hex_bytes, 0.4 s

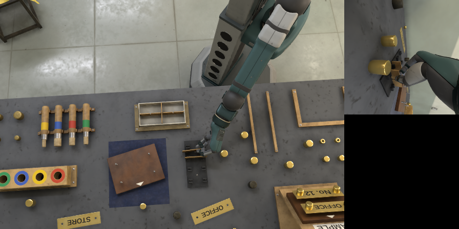R 111 1171 191, -65 74 -17, 12 -12 -99, 0, tips 15 40 124, 16 54 125, 7 44 72. Base. Camera 1207, 1 96 27, 100 -1 0

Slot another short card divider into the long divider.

7B480D7AE800800800FFF7F881E8028067E98018008017E2800800800
